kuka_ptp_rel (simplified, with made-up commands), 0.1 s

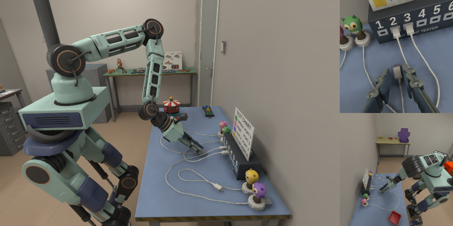R joints -39 74 -36 134 -8 -66 -136, 513 -7 23, 74 2 -68, 4 -100 0, 25. Torso joints 343. Camera 399 -657 497, -1 91 -42, 100 0 -3

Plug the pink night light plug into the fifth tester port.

PTP_REL {A1 0.15, A2 0.11, A3 -0.03, A4 0.02, A5 -0.08, A6 -0.33, A7 0.01}
GRIP(0.4)
